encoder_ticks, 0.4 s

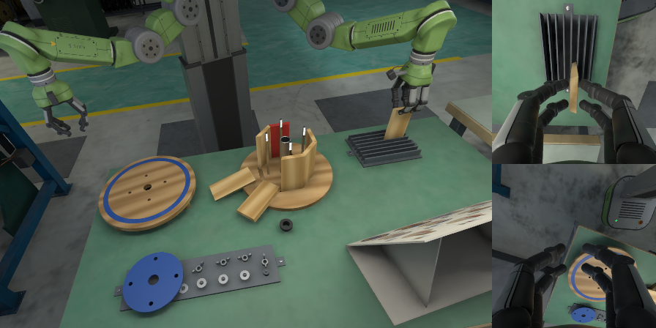R joints 75 -28 81 61 116 152 -55, 175 -556 212, 0 0 -100, -10 99 0, 24, tips 19 -20 147, 18 20 146, -18 20 147, -18 -20 146. L joints 24 24 18 67 126 139 86, 546 403 148, 0 0 -100, -96 28 0, 16, tips 19 16 146, 18 -16 146, -18 -16 146, -18 17 146. Torso joints 804. Base. Camera 1041 -330 660, -68 25 -68, 42 90 -9
2906,1731,2974,2741,3371,3781,1423,24,19,-20,147,18,20,146,-18,20,147,-18,-20,146,2319,2316,2258,2808,3485,3635,3027,16,19,16,146,18,-16,146,-18,-16,146,-18,17,146,804,0,0,2048

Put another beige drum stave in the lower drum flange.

2906,1731,2974,2741,3371,3781,1423,24,19,-20,147,18,20,146,-18,20,147,-18,-21,146,2318,2319,2257,2806,3486,3634,3029,11,19,14,146,18,-14,146,-18,-12,147,-18,11,146,804,0,0,2048
